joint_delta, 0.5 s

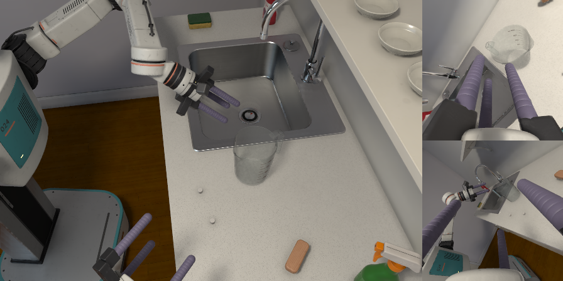R joints 161 93 34 100 0 -64 131, 598 -380 1169, 50 86 -7, 86 -50 -4, 116. L joints 116 31 84 104 37 85 21, 720 15 1125, 81 -9 -58, -37 -84 -39, 46. Torso joints 640. Camera 709 -664 1861, -3 61 -79, 100 5 0

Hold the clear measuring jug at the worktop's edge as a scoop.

R500500500501499501501500 L485281500257458667327500
